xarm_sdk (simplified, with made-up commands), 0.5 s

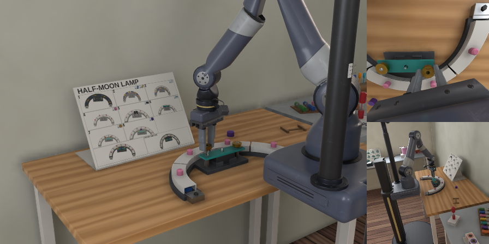R 368 211 86, 0 0 -100, -28 96 0, 31. Base. Camera -697 984 612, 80 -51 -32, -55 -84 -1
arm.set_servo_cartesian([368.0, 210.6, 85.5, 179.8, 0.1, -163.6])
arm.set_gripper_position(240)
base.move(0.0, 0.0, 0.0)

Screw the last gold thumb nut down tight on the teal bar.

arm.set_servo_cartesian([368.1, 210.4, 74.6, 179.8, 0.1, -163.6])
arm.set_gripper_position(164)
base.move(0.2, -0.2, 0.0)
